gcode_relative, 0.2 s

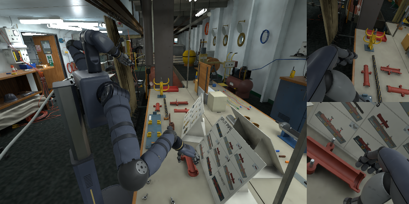R 380 -382 88, 5 9 -99, 87 -48 0, 66, tips 15 6 125, 21 87 126, 4 88 125, -12 88 122, -27 89 109. L 403 285 571, 72 -20 -66, -28 -96 -1, 96, tips 15 12 123, 21 -106 124, 4 -106 125, -13 -107 122, -28 -104 102. Base. Camera -118 -835 708, 50 78 -37, 84 -55 -3

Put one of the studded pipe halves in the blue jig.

T1 G91 G1 X0.0 Y0.0 Z0.0 A0.0 B0.0 C0.0 S65.6
